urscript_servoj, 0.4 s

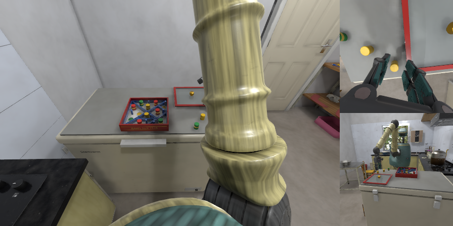R joints 151 10 -56 117 28 -42 -101, 434 -674 938, 0 0 -100, 41 -91 0, 42. Torso joints 527. Base. Head -43 40. Camera 113 -59 1386, 57 -52 -64, -68 -74 0
servoj([2.6347, 0.1823, -0.9736, 2.0377, 0.4968, -0.7277, -1.7561])
rq_move(159)
set_torso([0.527])
set_base([0.000, 0.000, 0.0000])
set_head([-0.7425, 0.6964])

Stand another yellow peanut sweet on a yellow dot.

servoj([2.6308, 0.1916, -0.9669, 2.0418, 0.4987, -0.7117, -1.7579])
set_base([0.000, 0.000, 0.0003])
